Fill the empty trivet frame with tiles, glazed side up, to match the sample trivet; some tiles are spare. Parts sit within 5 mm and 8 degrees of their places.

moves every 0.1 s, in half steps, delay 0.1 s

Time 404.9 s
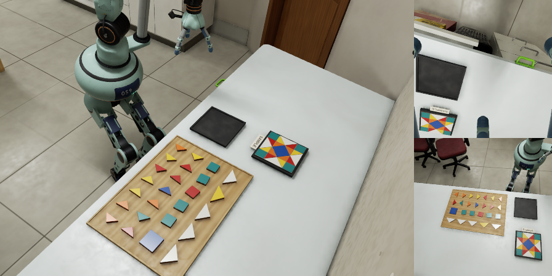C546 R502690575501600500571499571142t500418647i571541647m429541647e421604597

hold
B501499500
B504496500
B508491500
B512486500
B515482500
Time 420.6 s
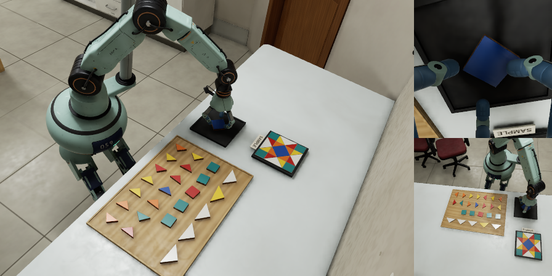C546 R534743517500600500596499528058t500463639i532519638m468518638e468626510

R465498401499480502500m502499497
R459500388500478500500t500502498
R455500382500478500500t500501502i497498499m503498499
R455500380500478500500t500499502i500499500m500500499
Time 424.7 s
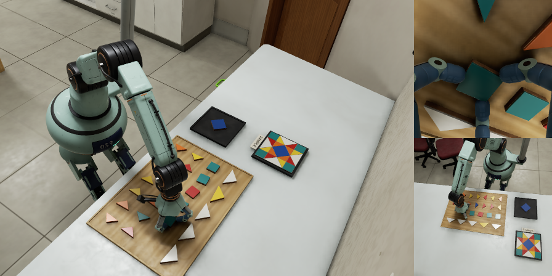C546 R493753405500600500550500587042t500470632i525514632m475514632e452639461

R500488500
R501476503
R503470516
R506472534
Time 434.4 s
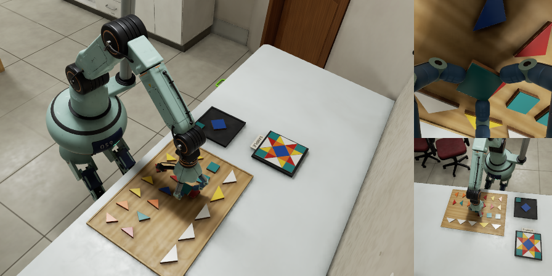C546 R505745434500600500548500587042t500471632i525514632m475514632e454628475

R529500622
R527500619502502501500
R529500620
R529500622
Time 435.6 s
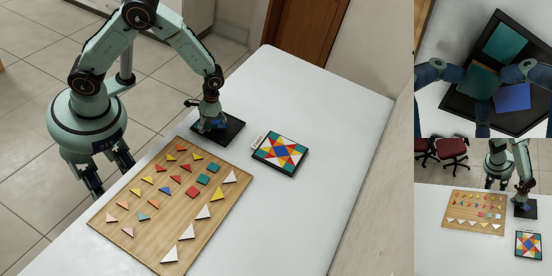C546 R523745514500600499552501586042t500471632i525514632m475514632e462622506

R525502608
R522504594503502499500
R517508573
R514512554
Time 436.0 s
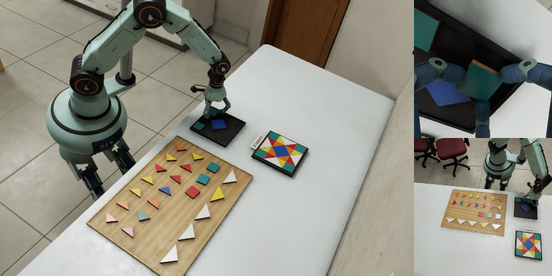C546 R529746537500600499553501585042t500471632i525514632m475514632e467625517

R509514533
R504512519
R502506507
hold
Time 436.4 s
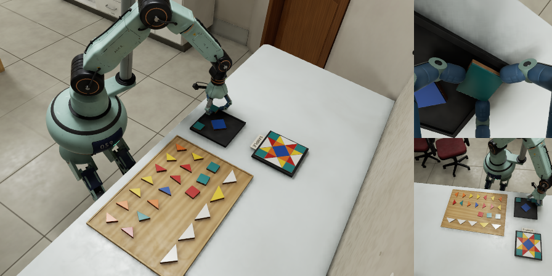C546 R530748543500600500553500585042t500471632i525514632m475514632e470628521

hold
R503502497
R504506495
R501514496
R500518500
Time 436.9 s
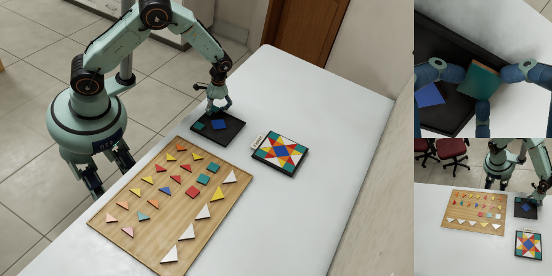C546 R531749543500600500553500585042t500471632i525514632m475514632e471628521

R499512504
R500504504
R499500504
R499500502
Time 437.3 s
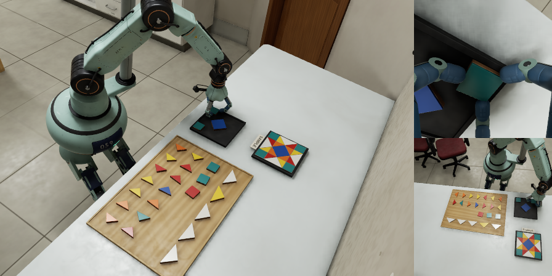C546 R531751543500600500553500585042t500471632i525514632m475514632e472629521

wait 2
Rt500503499i496498498m505498498
Rt500501500i499500500m501500500
Rt500498500i502501500m498501500
Rt500497500i503502501m497502501
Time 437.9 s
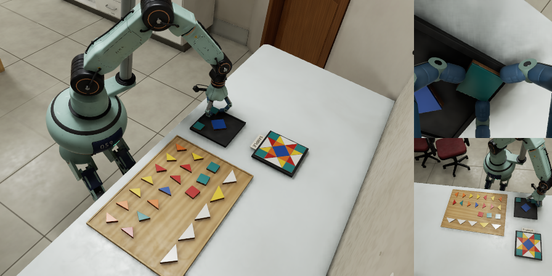C546 R531751543500600500553500585043t500470633i526514632m475514632e472629521

Ri502501501m498501501
hold
hold
Ri501501501m499501501
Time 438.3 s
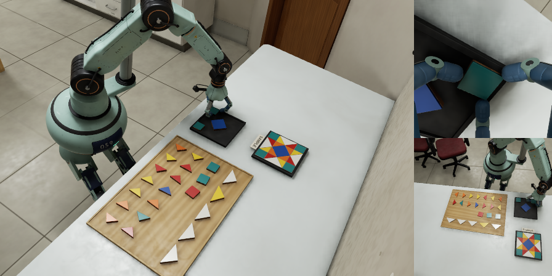C546 R531751543500600500553500585048t500467633i528516633m472515633e472629521

Rm498501501
Ri502501501
Ri502501502
R500494500t500499501m498501502
R500482500i502501502m498501502
R499472491m500500501
R497468473500498500500i500500499
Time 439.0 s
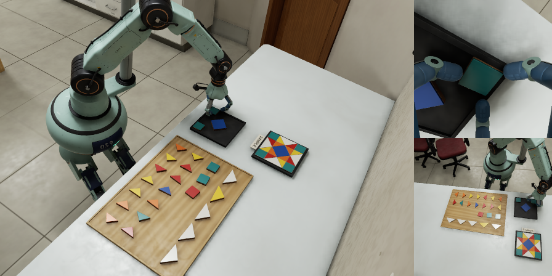C546 R531749543500600500553500585051t500467633i529516635m471516634e471628521

R496474449
R493482422500496500500
R490490402
R487496388499496502500
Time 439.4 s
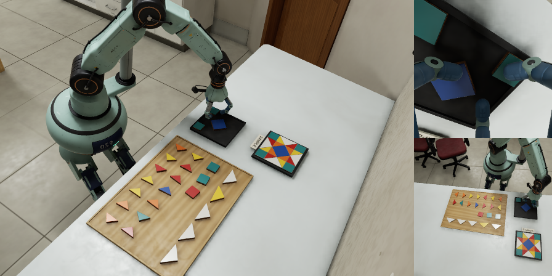C546 R529744530500600501551499586051t500467634i529516634m471516634e467625515

R487500382497494501500
R488500380
R488500380500496500500
R486498379500496500500
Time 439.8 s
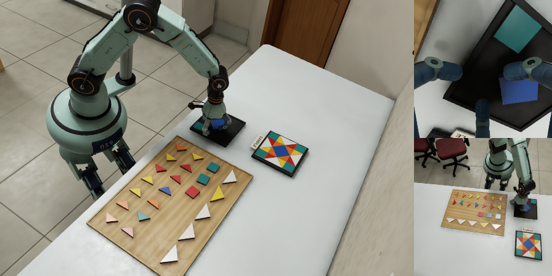C546 R526744504500600500548500588051t500466634i529516634m471516634e463623505

R486498379497496501500
R488500380497496501500
R488506380498496499500
R488512380498496499500
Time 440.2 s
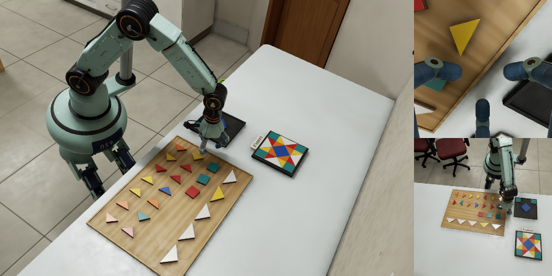C546 R524743478500600501545499589051t500466634i529516634m471516634e461624495

R487514388497496501500
R488516401499496502500
R492516426498496499500
R494516448498496499500
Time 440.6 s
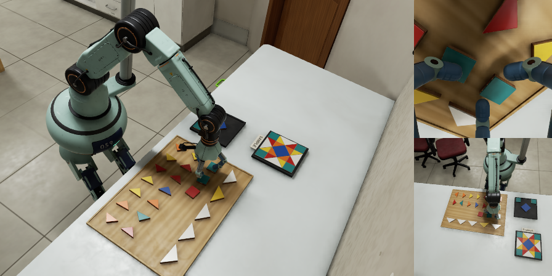C546 R521746457500600501543499590051t500466634i529516634m471516634e462628485

R497512469
hold
hold
hold
